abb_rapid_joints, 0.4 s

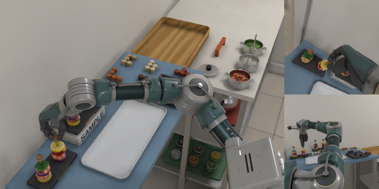R joints 118 19 -100 68 89 -71 43, 677 1 120, 1 0 -100, 99 15 1, 10, tips 15 33 125, 24 58 125, 6 59 125, -10 42 58, -21 40 52. Torso joints 457. Base. Camera 27 513 957, 42 -64 -65, -83 -55 0
MoveAbsJ [117.6,18.7,-99.7,68.4,89.4,-70.7,43.0], vmax, fine, tool0;
g_MoveTo 10.3;
Set_thumb [15.3,33.1,124.8];
Set_index [24.0,58.2,125.0];
Set_middle [6.4,58.7,125.0];
Set_ring [-9.7,41.6,57.6];
Set_little [-21.4,40.4,52.4];
Set_torso [456.9];
Set_base [0.0,0.0,0.0];

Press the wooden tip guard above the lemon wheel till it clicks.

MoveAbsJ [117.8,18.7,-99.5,68.2,89.6,-70.9,42.8], vmax, fine, tool0;
g_MoveTo 14.4;
Set_thumb [15.3,30.8,124.3];
Set_index [24.0,60.2,125.1];
Set_middle [6.5,61.1,125.2];
Set_ring [-9.6,40.8,57.6];
Set_little [-21.1,40.5,52.3];
